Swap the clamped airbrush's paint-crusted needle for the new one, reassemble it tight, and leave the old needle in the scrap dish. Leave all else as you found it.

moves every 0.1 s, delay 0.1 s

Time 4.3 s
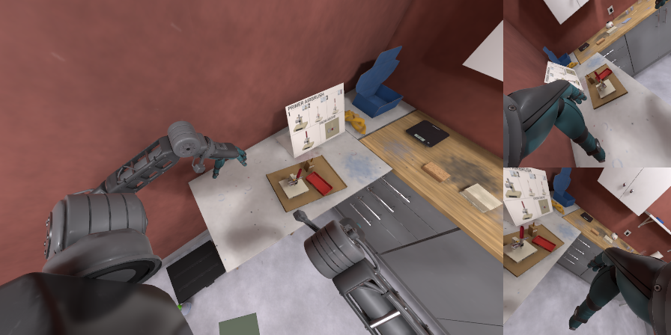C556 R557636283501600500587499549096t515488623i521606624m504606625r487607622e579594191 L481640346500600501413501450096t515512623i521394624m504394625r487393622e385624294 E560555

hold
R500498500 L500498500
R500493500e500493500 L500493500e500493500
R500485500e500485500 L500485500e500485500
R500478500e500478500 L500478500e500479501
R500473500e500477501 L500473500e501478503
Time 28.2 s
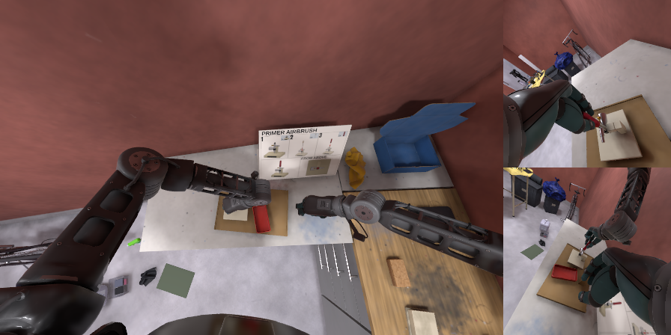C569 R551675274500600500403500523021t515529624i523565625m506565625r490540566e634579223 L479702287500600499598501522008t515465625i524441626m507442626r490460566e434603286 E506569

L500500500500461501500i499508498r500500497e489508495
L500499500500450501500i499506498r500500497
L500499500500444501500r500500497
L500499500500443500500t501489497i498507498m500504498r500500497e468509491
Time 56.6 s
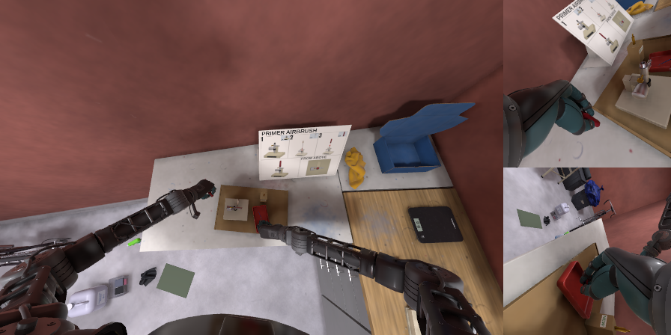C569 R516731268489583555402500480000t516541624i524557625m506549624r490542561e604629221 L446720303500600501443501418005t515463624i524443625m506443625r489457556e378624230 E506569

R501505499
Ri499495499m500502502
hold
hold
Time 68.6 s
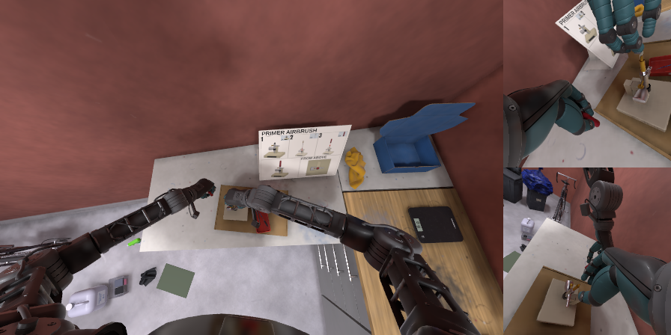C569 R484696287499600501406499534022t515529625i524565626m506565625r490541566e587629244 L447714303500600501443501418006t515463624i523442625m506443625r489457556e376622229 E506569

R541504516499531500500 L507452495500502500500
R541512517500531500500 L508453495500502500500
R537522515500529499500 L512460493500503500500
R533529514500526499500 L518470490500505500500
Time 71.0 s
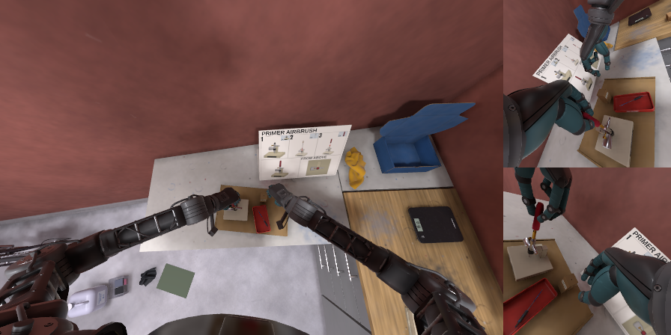C569 R526700291500600501449499586022t515529625i524565626m506565625r490541566e606630217 L477694286500600501423501436006t515463624i523442625m506443625r489457556e379624233 E506569

R539479475499490500500 L500512500
R539478476500490500500 L500513500
R537479477500491500500 L500511500t499488496m500505498
R534481478499492500500 L500508500500499500500
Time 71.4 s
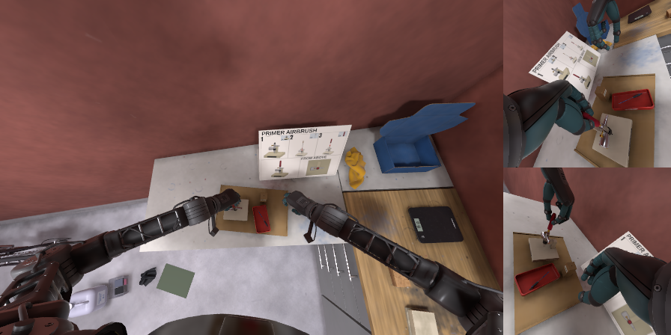C569 R542691281500600501437499578022t515529625i524565626m506565625r490541566e623614210 L477699286500600501423501436006t515463624i523442625m506443625r489457556e380625232 E506569

R525486484499493500500 L500505500500492500500
R517491490 L500503500500484500500
R508496495500498500500 L499502499500479500500
L499502500500478500500
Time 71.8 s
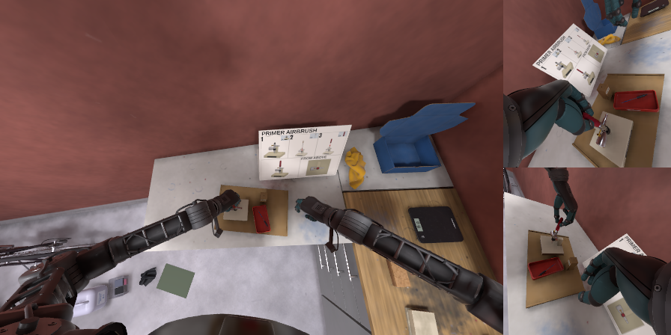C569 R552686275500600501431500573022t515529625i524565626m506565625r490541566e631600206 L477701286500600501433501425006t514463624i523442625m506443625r489457556e382628228 E506569

L499502500500478501500
R500500500 L499501500500479501500
L499501500500479501500
L499502500500479501500e519512482
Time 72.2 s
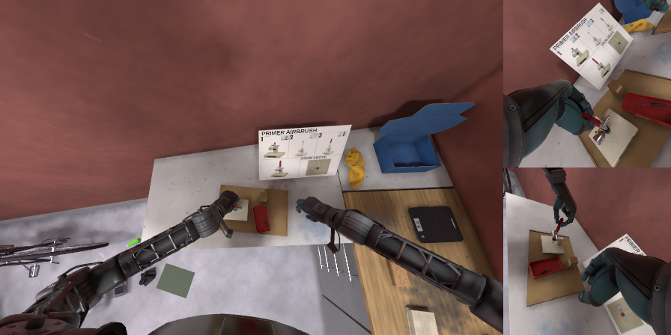C569 R552686275500600501431500572022t515529625i524565626m506565625r490541566e632599206 L477702286500600500459500409006t514463624i523442625m506443625r489457556e389635218 E506569

L499503500500480501500
L499502500501483500500
L499503500500487500500
L499503500500492501500t500490497i500505499m500505498
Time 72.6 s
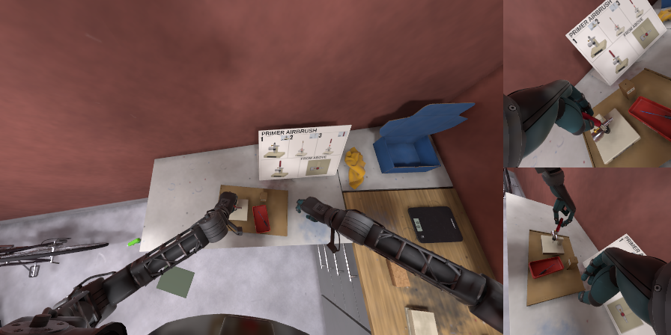C569 R552686275500600501431500572022t515529625i524565626m506565625r490541566e632599206 L477702286500600501484501401006t514463624i523442625m506443625r489457556e396639211 E506569

Lt500489496i500506498
Lt500488496m500506497
L499501500500500500500i498506498
hold
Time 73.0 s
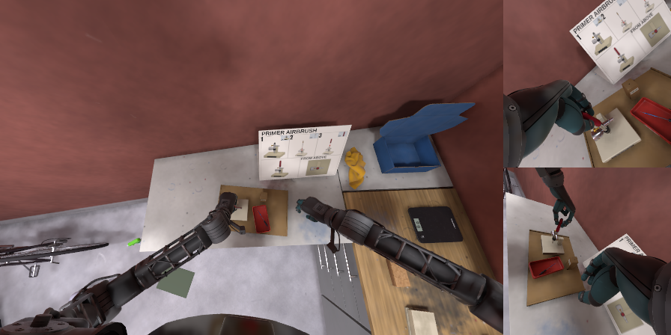C569 R552686275500600501431500572022t515529625i524565626m506565625r490541566e632599206 L477703286500600501489501401006t515463624i524442625m507443625r489457556e399641210 E506569

L499501500500501500500
L499501500500507500500
L500501500500515500500
L501501500500527500500
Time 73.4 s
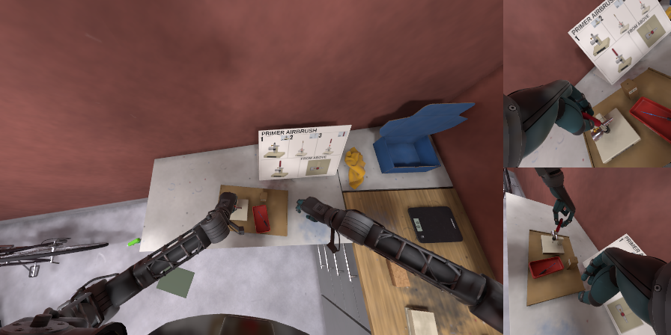C569 R552686275500600501431500572022t515529625i524565626m506565625r490541566e632599206 L477703286500600501483501401006t515463624i523442625m507443625r489457556e398640210 E506569

L502501499500538500500
L500501500500547500500e461469550
L501501499500552499500
L501501498500549499500
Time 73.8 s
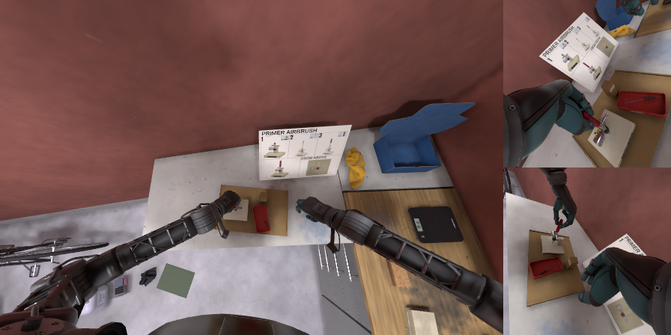C569 R552686275500600501431499572022t515529625i524565626m506565625r490541566e632599205 L477703286499600501435500424006t515463624i523442625m507443625r489457556e386632223 E506569

L501501498500544499500
L501502498499541499500
L501502498499539499500
L500502498499538499500
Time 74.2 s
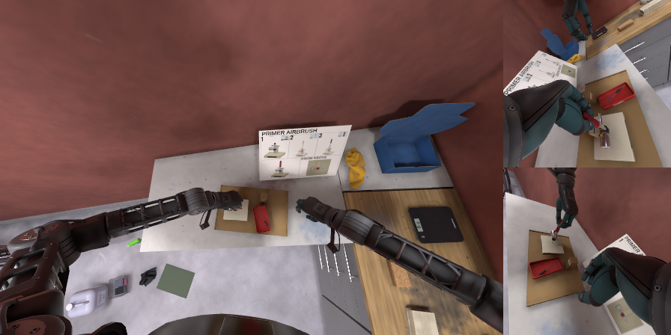C569 R552686275500600501431499572022t515529625i524565626m506565625r490541566e632599205 L477703286500600501403500475006t514464624i523443625m507443625r489457556e380619245 E506569

L500502498499538500500
L500502499499542500500
L500502499500547499500t502487496m499505498
L500502499500552499500e533503527
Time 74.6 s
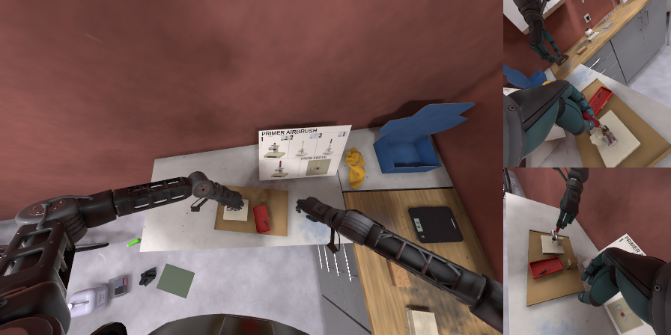C569 R552686275500600501431500572022t515529625i524565626m506565625r490541566e632599205 L477703287500600501405500530006t514464624i523443625m507443625r489457556e385613259 E506569

L501502499500556499500
L501502500499558500500
L501502499499559500500e549501528
L501502499500559500500
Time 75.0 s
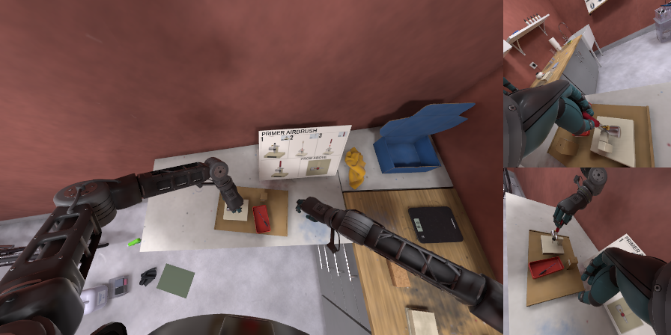C569 R552686275500600501431500572022t515529625i524565626m506565625r490541566e632599205 L477703287501600500453500588005t515463624i523442625m506444624r489457556e399614270 E506569

L501502499500559500500
L501502499500559500500e546494518
L501502499500559500500
L500502499501559500500
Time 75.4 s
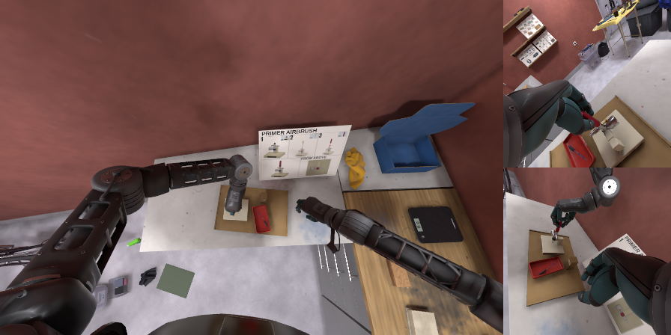C569 R552686275500600501431500572022t515529625i524565626m506565625r490541566e632599205 L478703287501600499532500595005t515463624i523442625m506444624r489457556e418613279 E506569

L500503499501559500500e530490510
L500503499500557500500
L499502499500551501500
L499502499500538501500
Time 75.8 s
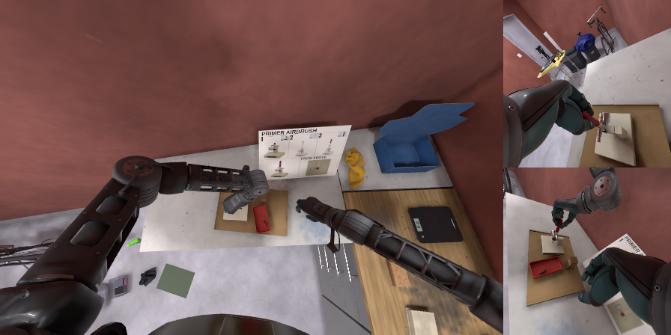C569 R552686275500600501431500572022t515529625i524565626m506565625r490541566e632599206 L478703287500600499590500543005t515463624i523442625m506444624r489457556e430609283 E506569

L499502499500520500500
hold
hold
L499502500500502500500t500490497i499505498m500503499
